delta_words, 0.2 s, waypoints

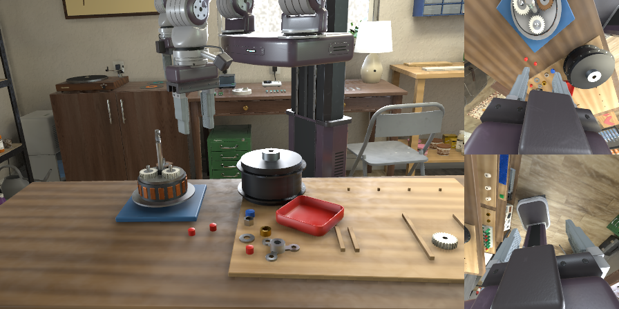R -196 165 1292, 0 100 0, -45 0 89, 94. L -83 201 793, 0 100 0, 80 0 60, 49. Base. Camera 412, -1 32 95, 100 4 0

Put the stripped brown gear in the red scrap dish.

R right 0 tipaway 0 L left 34 up 11 away 36 tipaway 1 cw 10 B500500500
